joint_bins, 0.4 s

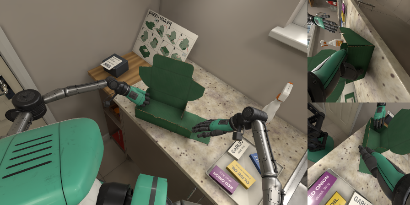R joints 95 92 -78 98 116 -90 -52, 386 -432 1006, -19 -13 -97, 44 87 -20, 30, tips 56 104 74, 26 144 96, 4 153 102, -18 144 97, -40 123 85. L joints 94 23 -93 77 113 -40 -90, 599 -78 944, 59 -26 -76, 45 89 5, 3, tips 17 -37 124, 23 -56 126, 4 -54 124, -12 -51 122, -27 -52 109. Torso joints 236. Base. Camera -49 -207 1708, 65 7 -76, 17 -98 5

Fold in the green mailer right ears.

149 149 108 153 137 125 126 79 128 128 128 128 128 128 128 128 128 128 128 128 128 128 128 128 128 128 128 128 128 128 0 128 128 128 128 128 128 128 128 128 128 128 128 128 128 128 129 128 128 128
